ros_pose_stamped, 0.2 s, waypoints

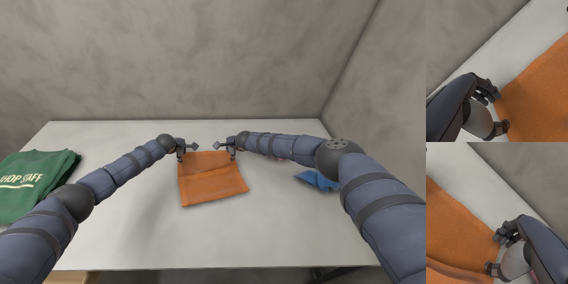R 706 -84 839, 2 0 -100, 99 17 2, 40, tips 15 19 125, 21 74 126, 4 74 125, -12 75 122, -28 76 109. L 694 145 839, 2 -1 -100, -100 7 -2, 40, tips 15 -19 124, 21 -74 125, 4 -75 125, -12 -75 121, -28 -77 109. Base. Head 0 45. Camera 132 0 1495, 71 0 -71, 0 -100 0
right_pose: {position: {x: 0.7063, y: -0.0839, z: 0.8387}, orientation: {x: 0.644, y: 0.765, z: 0.008, w: 0.007}}
right_gripper: {position: 0.0399}
right_thumb: {thumb_x: 0.0152, thumb_y: 0.0195, thumb_z: 0.1245}
right_index: {index_x: 0.0211, index_y: 0.0744, index_z: 0.1256}
right_middle: {middle_x: 0.0040, middle_y: 0.0744, middle_z: 0.1254}
right_ring: {ring_x: -0.0123, ring_y: 0.0751, ring_z: 0.1221}
right_little: {little_x: -0.0277, little_y: 0.0763, little_z: 0.1090}
left_pose: {position: {x: 0.6939, y: 0.1452, z: 0.8394}, orientation: {x: -0.682, y: 0.731, z: -0.009, w: 0.006}}
left_gripper: {position: 0.0404}
left_thumb: {thumb_x: 0.0151, thumb_y: -0.0192, thumb_z: 0.1243}
left_index: {index_x: 0.0208, index_y: -0.0743, index_z: 0.1253}
left_middle: {middle_x: 0.0040, middle_y: -0.0748, middle_z: 0.1251}
left_ring: {ring_x: -0.0123, ring_y: -0.0750, ring_z: 0.1213}
left_little: {little_x: -0.0277, little_y: -0.0772, little_z: 0.1089}
base: {forward: 0.0000, left: 0.0000, turn_left: 0.000}
head: {pan: -0.001, tilt: 0.785}

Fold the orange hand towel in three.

right_pose: {position: {x: 0.7187, y: -0.0840, z: 0.8345}, orientation: {x: 0.644, y: 0.765, z: 0.007, w: 0.009}}
right_gripper: {position: 0.0396}
right_thumb: {thumb_x: 0.0151, thumb_y: 0.0194, thumb_z: 0.1245}
right_index: {index_x: 0.0212, index_y: 0.0743, index_z: 0.1257}
right_middle: {middle_x: 0.0039, middle_y: 0.0747, middle_z: 0.1257}
right_ring: {ring_x: -0.0123, ring_y: 0.0752, ring_z: 0.1221}
right_little: {little_x: -0.0282, little_y: 0.0764, little_z: 0.1094}
left_pose: {position: {x: 0.7043, y: 0.1464, z: 0.8351}, orientation: {x: -0.685, y: 0.729, z: -0.009, w: 0.007}}
left_thumb: {thumb_x: 0.0150, thumb_y: -0.0193, thumb_z: 0.1243}
left_index: {index_x: 0.0211, index_y: -0.0752, index_z: 0.1254}
left_middle: {middle_x: 0.0038, middle_y: -0.0744, middle_z: 0.1245}
left_ring: {ring_x: -0.0122, ring_y: -0.0746, ring_z: 0.1211}
left_little: {little_x: -0.0276, little_y: -0.0773, little_z: 0.1089}
